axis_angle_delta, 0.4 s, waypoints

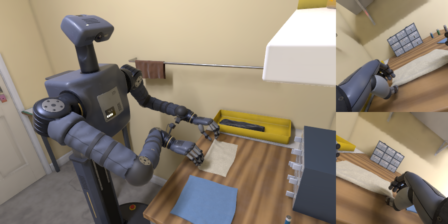R 458 101 165, 56 5 -83, 82 -17 55, 22, tips 15 28 124, 21 65 125, 4 66 125, -12 66 122, -28 68 109. L 480 300 166, 54 -17 -82, -84 1 -55, 22, tips 15 -28 124, 21 -66 125, 4 -66 125, -12 -66 122, -27 -68 109. Base. Camera 670 -590 768, -40 81 -44, 91 41 -8

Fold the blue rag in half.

right position: -0.6 -1.3 2.4; rotation: 0.08 0.97 0.25 9.5; gripper: 2.6; thumb: 0.0 -0.2 0.0; index: 0.0 0.2 0.0; middle: 0.0 0.1 0.0; ring: 0.0 0.2 0.0; little: 0.0 0.2 0.0
left position: -0.5 -1.6 2.7; rotation: 0.12 0.98 -0.19 9.7; gripper: 2.7; thumb: 0.0 0.2 0.0; index: 0.0 -0.2 0.0; middle: 0.0 -0.2 0.0; ring: 0.0 -0.2 0.0; little: 0.0 -0.2 0.0
base: 0.0 0.0 0.0
